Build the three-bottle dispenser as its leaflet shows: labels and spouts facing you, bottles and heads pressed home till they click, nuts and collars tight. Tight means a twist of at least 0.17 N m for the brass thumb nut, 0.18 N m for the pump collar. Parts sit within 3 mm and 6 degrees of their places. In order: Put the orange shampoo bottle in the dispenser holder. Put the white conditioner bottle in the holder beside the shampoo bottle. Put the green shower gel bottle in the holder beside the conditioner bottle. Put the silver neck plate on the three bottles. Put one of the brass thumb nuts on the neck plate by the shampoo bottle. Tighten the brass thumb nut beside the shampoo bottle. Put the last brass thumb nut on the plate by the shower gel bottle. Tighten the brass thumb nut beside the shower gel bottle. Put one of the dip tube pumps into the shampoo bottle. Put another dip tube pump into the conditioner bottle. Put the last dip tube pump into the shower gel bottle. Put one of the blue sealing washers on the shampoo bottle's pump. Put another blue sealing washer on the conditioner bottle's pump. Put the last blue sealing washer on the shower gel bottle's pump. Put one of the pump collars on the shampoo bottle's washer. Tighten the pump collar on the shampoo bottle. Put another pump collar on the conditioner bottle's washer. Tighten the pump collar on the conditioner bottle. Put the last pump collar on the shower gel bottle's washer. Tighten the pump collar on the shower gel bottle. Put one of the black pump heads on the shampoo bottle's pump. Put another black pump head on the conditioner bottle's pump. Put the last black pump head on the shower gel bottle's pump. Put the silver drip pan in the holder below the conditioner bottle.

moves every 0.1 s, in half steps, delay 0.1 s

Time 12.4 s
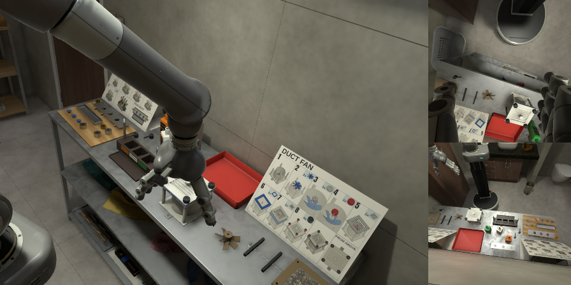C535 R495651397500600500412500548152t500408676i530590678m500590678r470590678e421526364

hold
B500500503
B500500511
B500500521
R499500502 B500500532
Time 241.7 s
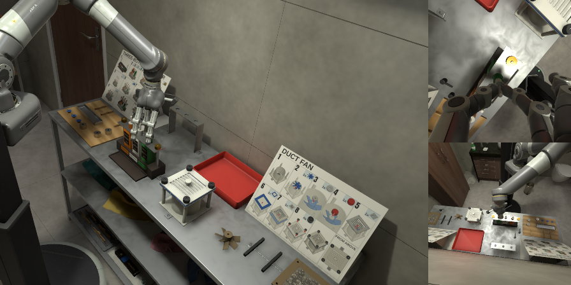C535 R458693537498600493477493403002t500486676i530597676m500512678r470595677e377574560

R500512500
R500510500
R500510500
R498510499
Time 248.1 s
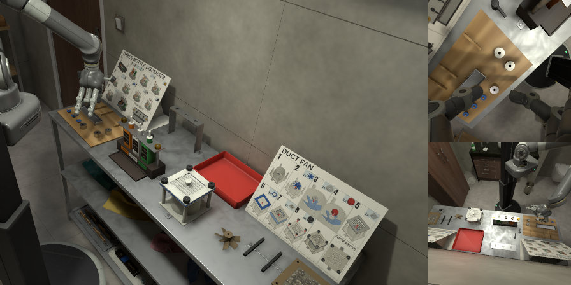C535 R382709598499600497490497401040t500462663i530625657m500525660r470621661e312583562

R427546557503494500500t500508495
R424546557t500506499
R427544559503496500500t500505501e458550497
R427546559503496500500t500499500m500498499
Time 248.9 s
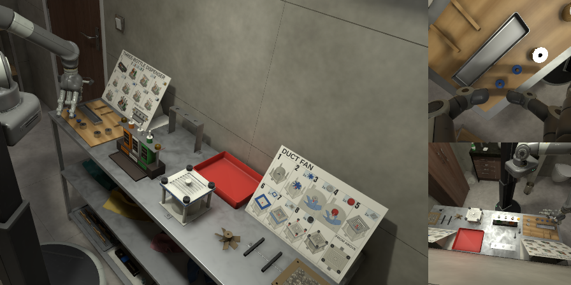C535 R347731625500600499496499400026t500472657i530622660m500521659r470620662e297604562

R449532541503496500500i500504496
R463522530i500503497
R480510515t500501500r500504496
Ri500503497
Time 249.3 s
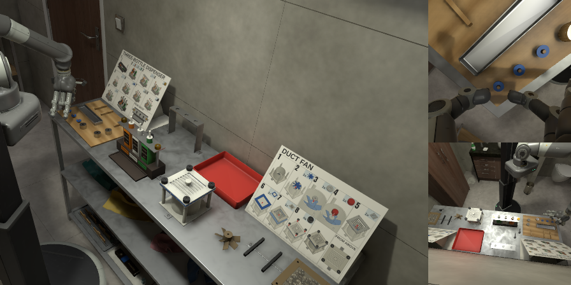C535 R340735631500600499498499400027t500473658i530622659m500524660r470622659e296611562

hold
R503500500r500504496
hold
hold
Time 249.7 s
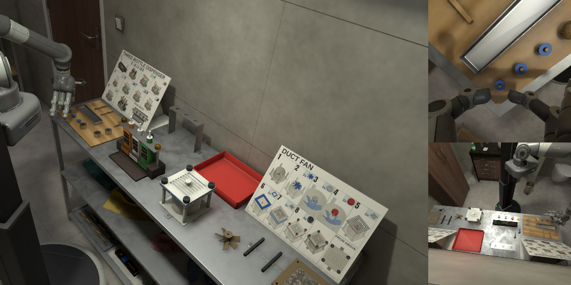C535 R341735631500600500498500400027t500474658i530622659m500524660r470621660e296610562

R501512498
R502524497
R502532497
R500532500
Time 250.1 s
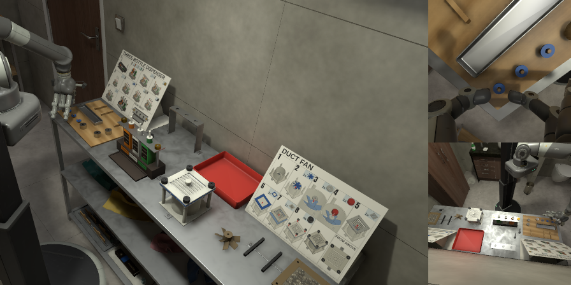C535 R341739630500600500498500400027t500474658i530622659m500524660r470622660e296613563

R500526500
R501518498
hold
R500502500
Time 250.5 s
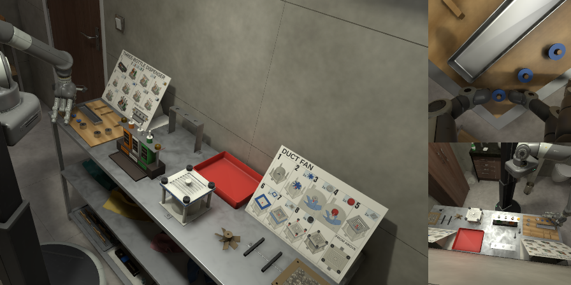C535 R341744630500600500498500400027t500474658i530622659m500524660r470622660e297616564

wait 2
Rt500504500i500503497m500496500r500503497
Rt500511500m500489500
Rt500502499i500502498m500497499r500502498
Rt500502499i500498502m500497498r500499501
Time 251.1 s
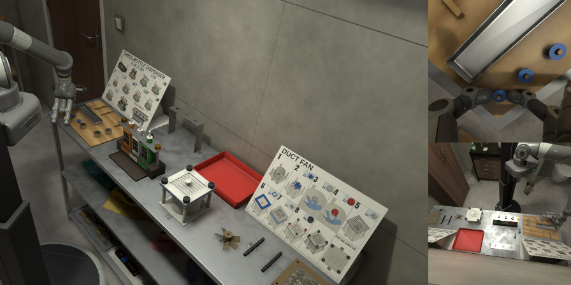C535 R341744630500600500498500400019t500478659i530621660m500520661r470621661e297616564

Rt500500498i500495504m500497497r500496504
Rt500503499i500493505m500495498r500494505
Rt500503499i500494505r500494505
Ri500497502r500494504
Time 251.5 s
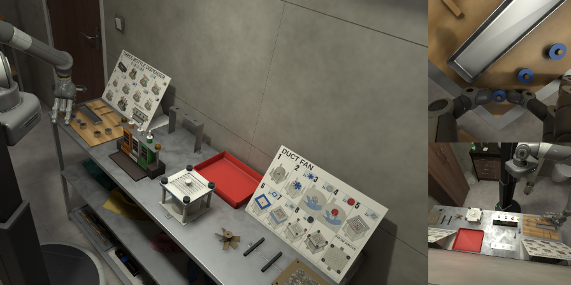C535 R341744630500600500498500400020t500477658i530611669m500520659r470614666e297616564

Rr500496503
Ri500501499r500497502
Rr500496502
Rr500499501
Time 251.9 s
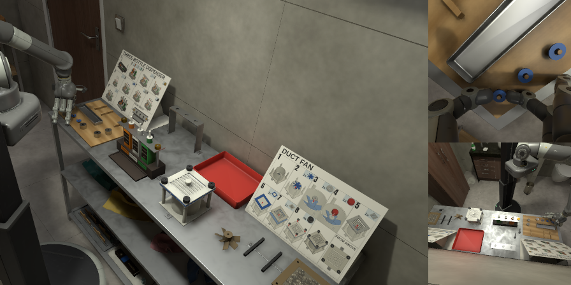C535 R341744630500600500498500400019t500477658i530609670m500520660r470608670e297616564

Rr500498501
Rr500497502
R502492501r500500499
R500484500
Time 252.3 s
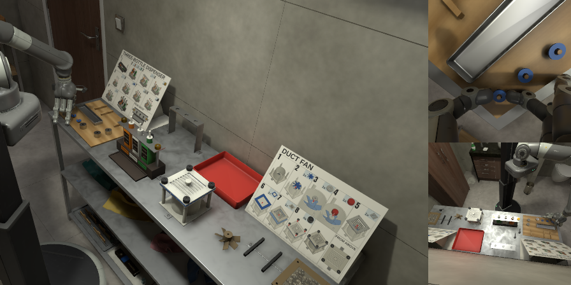C535 R341743630500600500498500400019t500477658i530608670m500520660r470603673e297616564

R500480500
R500478500
R500472500
R500472500
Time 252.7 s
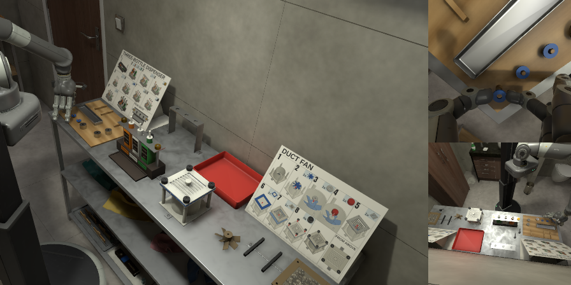C535 R341737630500600500498500400019t500477658i530607671m500520660r470604672e296612563

R500482500
hold
hold
R516492487e497496498
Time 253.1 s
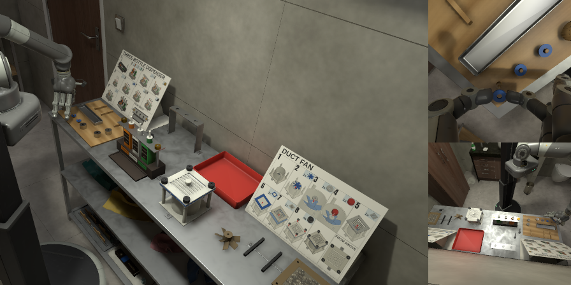C535 R341736630500600500498500400019t500477658i530607671m500520660r470604672e296610563

R535480472
R555470460
R570464451
R576462443
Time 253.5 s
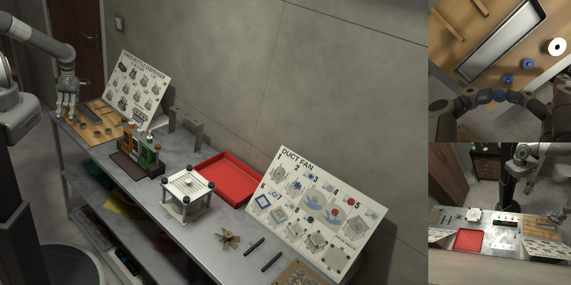C535 R352730622500600500498500400019t500477658i530607671m500520660r470604672e298603562

R580460441
R580458441
R580460441
R580460441
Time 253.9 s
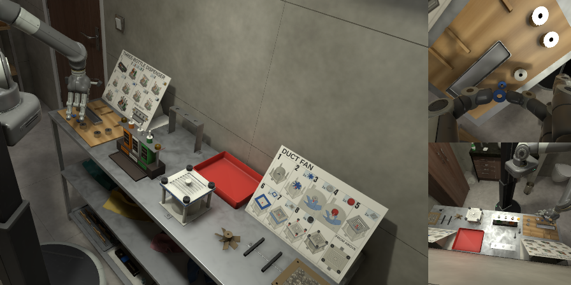C535 R370721609500600501498501400019t500477658i530607671m500520660r470604672e306591563

R580460441
R579460440e543464504
R580458441e544466502
R580458441e550464502
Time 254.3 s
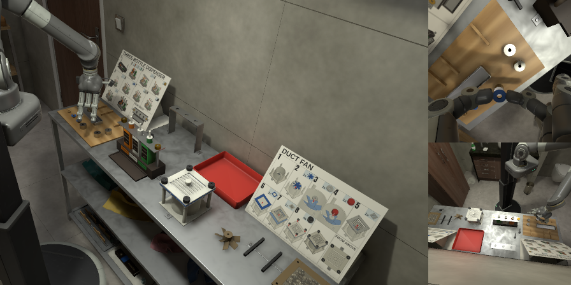C535 R387712596500600501498501400019t500477658i530607671m500520660r470604672e316582564

R580460441e556464501
R582460440e557466499
R579460440e558470498
R579460440e559472496
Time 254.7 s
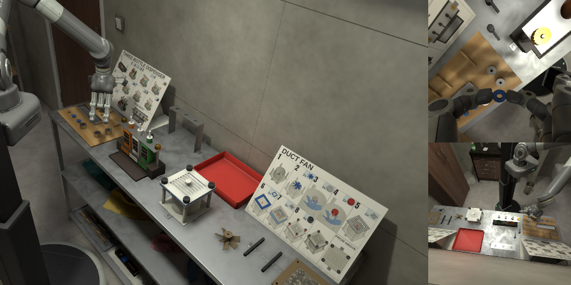C535 R405703583500600500498500400019t500477658i530607671m500520660r470604672e329574563

R580460441e561474495
R582462440e565476493
R582468440e566482494
R579478443e568490495
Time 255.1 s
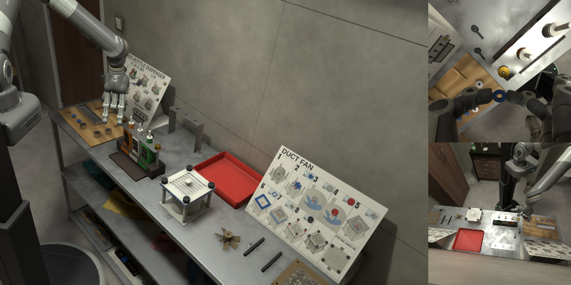C535 R423695569500600500498500400019t500477658i530607671m500520660r470604672e343569562

R572490448500500500500e565498498
R550508463
R527522478
R509518492
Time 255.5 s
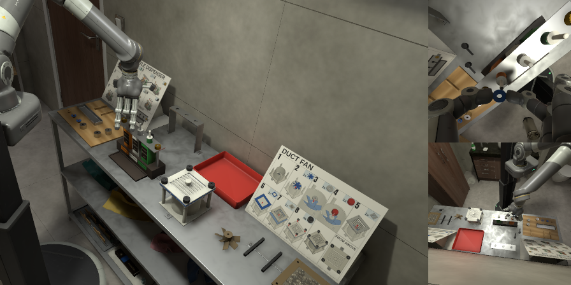C535 R435696561499600500498500400019t500477658i530607671m500520660r470605672e354570562

R501506498
R500500500500500500500
hold
hold
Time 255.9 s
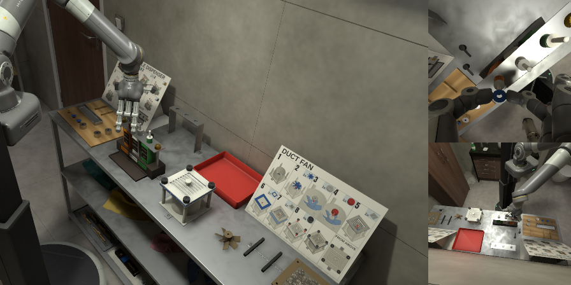C535 R435697560499600500498500400019t500477658i530607671m500520660r470605672e355570563

R499504502
R499506502502500501500
R500506500
R501506498
